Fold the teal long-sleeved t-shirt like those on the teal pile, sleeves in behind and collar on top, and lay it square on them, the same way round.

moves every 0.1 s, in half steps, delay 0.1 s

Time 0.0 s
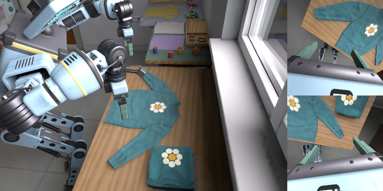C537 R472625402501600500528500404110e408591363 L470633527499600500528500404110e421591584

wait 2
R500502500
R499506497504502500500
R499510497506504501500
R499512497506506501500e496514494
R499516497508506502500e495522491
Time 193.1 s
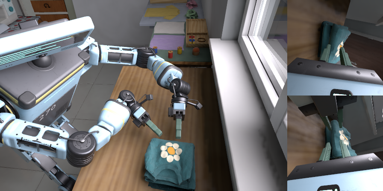C537 R507670407568536436492417445030e436645373 L525671403489554417492416446031e493638515

R492484512512500499500 L509484504512500497500
R491478509515500496500 L509480504514500498500
R489474508517500497500 L511474505516500499500
R488470507516500499500e502488487 L512470503517500497500
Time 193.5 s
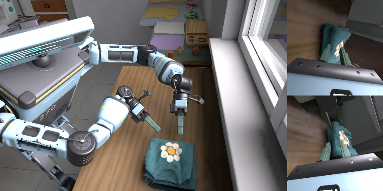C537 R505666410568541440491423437030e436645372 L527667404490562422491422438031e494632513

R485466504514500498500 L510466502517500497500
R484464501514500498500 L511466501514500498500
R487470500512500499500 L509472500512500499500
R491476500508500497500e504478486 L506476501510500498500
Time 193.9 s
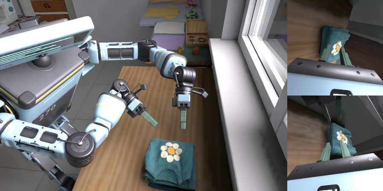C537 R502658410569547445490430429030e436643369 L529659405491571430490430430031e496625509

R494484499505500498500e506470487 L504484500507500499500
R496490498e504478491 L503490499
R498498499502500501500
hold
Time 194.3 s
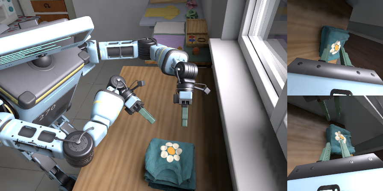C537 R500655410570548447490433426030e437639367 L530656405491574433489433427031e496622507

hold
hold
R501500498502502501515 L498498504500500500540
R498498495504502502500 L498498510501500498540
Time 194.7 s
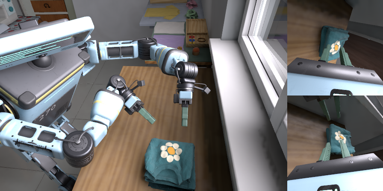C537 R501655410569549447490434426032e437639367 L530656405491574433489433427038e496622508

R496496489508502502500 L494496517501498498540
R495496482512504503500e495498478 L491494524501496498527
R494496475517506506500e495496473 L487490532501494498500
R494494471521506508500e492500470 L486490540501494498500e490486549
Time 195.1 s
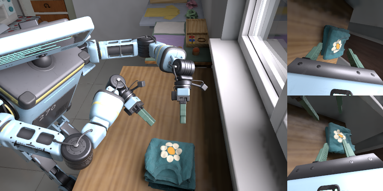C537 R499654406566555450489440420045e437639363 L528655410495574433491433426080e495621514

R493494468521506508500 L484490543501494498500
R494496466521508508500 L483488545501494498500
R494498466523508508500 L483488545502494496500
R494500466523508508500e489498468 L483488545502492496500
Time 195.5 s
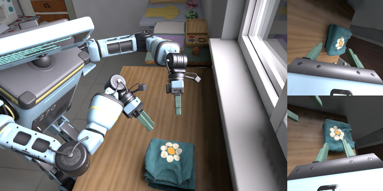C537 R498653399560567457488454412045e434641357 L524652420500575434493434425080e492619525

R495500469521506508500e487486461 L482490542501492498500
R496500467521506508500e487484458 L482490542501494498500
R496504467522504510500e485486457 L481490544502494496500
R496504467521502512500e486482460 L481490544502492496500
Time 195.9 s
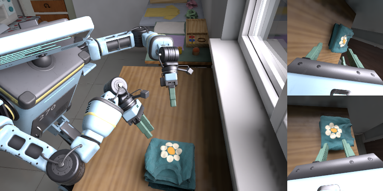C537 R497654392554577466487468406045e431638348 L520650430505575435495435424080e487617535

R496502467521504512500e485478462 L483488545500492496500
R497504470520504514500e484478464 L484490543500492496500
R497504468522502515500e482480463 L482490542502492496500
R497506468523502513500e480480462 L481490544501492498500
